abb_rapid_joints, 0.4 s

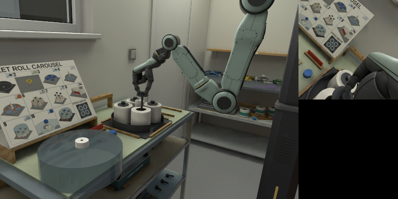R joints -14 3 135 0 -101 0, 501 124 1082, 0 0 -100, 97 23 0, 8, tips 20 35 149, 22 71 150, 8 54 77, -13 52 68. Torso joints 773. Base. Camera -119 988 1342, 53 -80 -27, -82 -56 5
MoveAbsJ [-14.0,3.1,135.1,-0.2,-101.4,0.4], vmax, fine, tool0;
g_MoveTo 8.2;
Set_thumb [19.7,35.1,148.5];
Set_index [21.7,70.6,150.0];
Set_middle [8.3,54.1,76.7];
Set_ring [-13.4,51.6,68.2];
Set_torso [772.7];
Set_base [0.0,0.0,0.0];

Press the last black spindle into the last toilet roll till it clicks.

MoveAbsJ [-14.1,-2.0,130.3,-0.3,-91.3,0.5], vmax, fine, tool0;
g_MoveTo 0.0;
Set_thumb [21.6,47.0,145.4];
Set_index [22.7,59.7,146.5];
Set_middle [8.3,54.1,75.7];
Set_ring [-13.3,50.8,67.9];
Set_base [0.2,0.0,0.0];
